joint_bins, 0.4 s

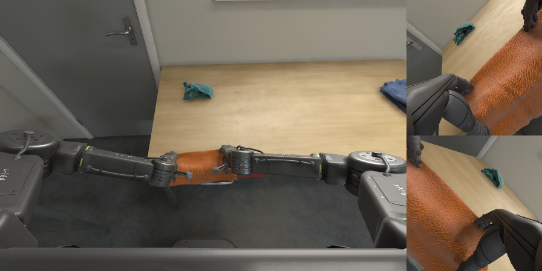R joints 52 39 -95 109 14 -64 80, 445 -87 814, -1 -1 -100, 98 19 -2, 81, tips 13 -11 103, 18 89 104, 4 87 105, -11 90 102, -23 88 86. L joints 65 38 -115 115 14 -72 108, 416 114 813, -1 0 -100, -100 -5 1, 81, tips 13 11 103, 18 -89 104, 3 -87 105, -11 -90 102, -23 -88 86. Torso joints 789. Base. Head 0 54. Camera 123 0 1449, 58 0 -81, 0 -100 0

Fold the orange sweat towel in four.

132 122 132 113 143 133 120 255 128 128 128 128 128 128 128 129 128 128 128 128 128 128 128 133 125 132 113 143 143 113 255 128 128 128 128 128 128 128 126 128 128 128 128 128 128 128 128 128 128 128 128 128
